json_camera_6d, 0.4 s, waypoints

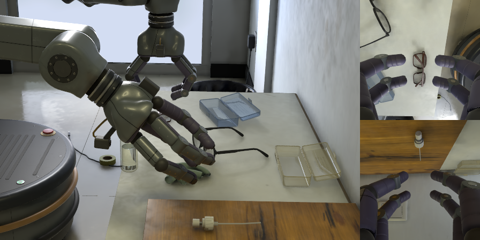R 28 64 1000, 78 60 20, 5 -37 93, 42, tips 22 -31 176, 22 30 176, -22 30 176, -22 -30 176. L -46 -54 1454, -1 93 37, -100 -2 2, 48, tips 22 34 156, 22 -34 156, -22 -34 156, -22 34 156. Camera 585, 1 -93 -37
{"right": {"position": [0.028, 0.064, 1.000], "rotation": [-0.627, 0.714, 0.313, 0.047, -0.366, 0.930], "gripper": 0.042, "thumb": [0.022, -0.031, 0.176], "index": [0.022, 0.030, 0.176], "middle": [-0.022, 0.030, 0.176], "ring": [-0.022, -0.030, 0.176]}, "left": {"position": [-0.046, -0.054, 1.454], "rotation": [-0.022, 0.372, -0.928, -1.000, -0.020, 0.015], "gripper": 0.048, "thumb": [0.022, 0.034, 0.156], "index": [0.022, -0.034, 0.156], "middle": [-0.022, -0.034, 0.156], "ring": [-0.022, 0.034, 0.156]}}

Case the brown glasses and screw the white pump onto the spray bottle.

{"right": {"position": [0.028, 0.097, 1.014], "rotation": [-0.627, 0.713, 0.313, 0.047, -0.366, 0.930], "gripper": 0.043, "thumb": [0.022, -0.032, 0.176], "index": [0.022, 0.030, 0.176], "middle": [-0.022, 0.030, 0.176], "ring": [-0.022, -0.030, 0.176]}, "left": {"position": [-0.048, -0.020, 1.467], "rotation": [-0.022, 0.372, -0.928, -1.000, -0.020, 0.015], "gripper": 0.048, "thumb": [0.022, 0.034, 0.156], "index": [0.022, -0.034, 0.156], "middle": [-0.022, -0.034, 0.156], "ring": [-0.022, 0.033, 0.156]}}
